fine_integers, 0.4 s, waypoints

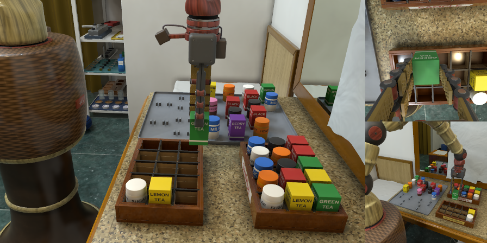R 606 -250 167, 0 1 -100, 10 -100 -1, 41. Base. Camera 658 -889 459, -12 89 -44, 99 15 2
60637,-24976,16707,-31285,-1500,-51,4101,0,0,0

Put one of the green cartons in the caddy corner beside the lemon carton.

59822,-39084,15470,-31362,-1540,-39,3912,-12,10,1
